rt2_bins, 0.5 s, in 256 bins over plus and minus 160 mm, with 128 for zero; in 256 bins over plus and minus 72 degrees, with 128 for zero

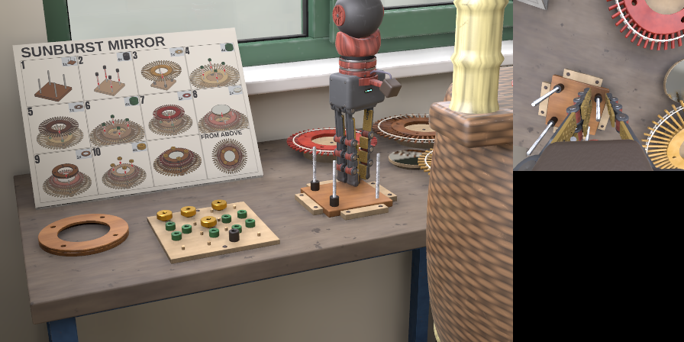R 497 103 37, 0 0 -100, 40 -92 0, 28. Camera -647 569 474, 92 -23 -33, -25 -97 -3

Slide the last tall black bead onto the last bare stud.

0 127 129 178 128 128 128 201
